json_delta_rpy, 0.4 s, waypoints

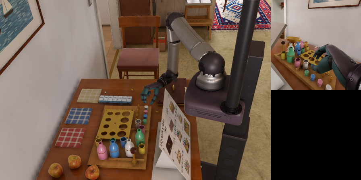R 406 -51 150, 6 68 -73, 73 47 50, 26, tips 15 26 125, 24 67 125, 6 67 125, -10 40 67, -21 39 59. Base. Camera -72 1106 1200, 34 -72 -61, -92 -38 -7

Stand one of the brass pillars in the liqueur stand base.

{"arm": {"position": {"x": 9.1, "y": -5.3, "z": 10.7}, "rotation": {"roll": -3.1, "pitch": 1.8, "yaw": -4.5}, "thumb": {"thumb_x": 0.2, "thumb_y": 0.6, "thumb_z": 0.3}, "index": {"index_x": 0.0, "index_y": 0.2, "index_z": 0.0}, "middle": {"middle_x": 0.0, "middle_y": 0.2, "middle_z": 0.1}, "ring": {"ring_x": -0.1, "ring_y": 0.2, "ring_z": -0.6}, "little": {"little_x": -0.5, "little_y": -0.3, "little_z": 0.5}}, "base": {"forward": 0.1, "left": 0.1, "turn_left": 0.0}}
